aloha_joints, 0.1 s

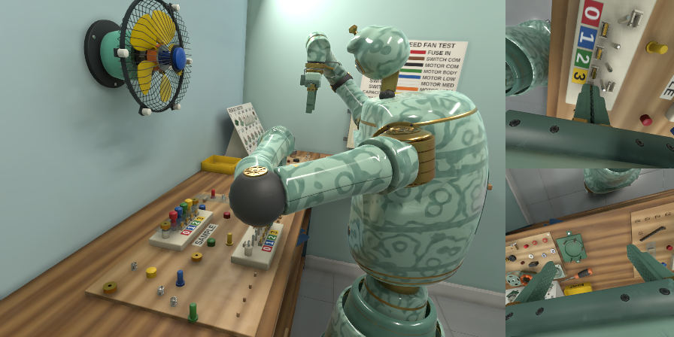R joints 148 60 -86 125 -101 141 -161, 332 -251 322, 0 0 -100, 0 100 0, 110. L joints 92 43 -82 134 122 -117 39, 380 146 57, 1 -1 -100, 100 -1 1, 2. Torso joints 212. Base. Camera 250 873 426, 23 -93 -30, -96 -26 6
[1.601, 0.752, -1.438, 2.342, 2.125, -2.045, 0.679, 0.02, 2.579, 1.051, -1.505, 2.179, -1.764, 2.463, -2.817, 1.00, 0.212, 0.000, 0.000, 0.000]

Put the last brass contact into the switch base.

[1.569, 0.753, -1.443, 2.335, 2.085, -2.037, 0.666, 0.00, 2.578, 1.049, -1.507, 2.176, -1.766, 2.463, -2.819, 1.00, 0.212, 0.000, 0.000, 0.000]
